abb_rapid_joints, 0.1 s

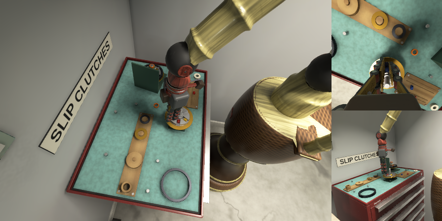R joints -27 11 29 100 0 40 -13, 495 238 74, 0 0 -100, 64 -77 0, 11. Torso joints 310. Camera 452 542 609, 11 -51 -85, -94 -33 8
MoveAbsJ [-26.9,10.9,29.3,99.6,0.4,40.0,-13.1], vmax, fine, tool0;
g_MoveTo 11.0;
Set_torso [310.0];

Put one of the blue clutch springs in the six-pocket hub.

MoveAbsJ [-26.9,10.9,29.2,99.6,0.4,40.1,-13.1], vmax, fine, tool0;
g_MoveTo 26.2;
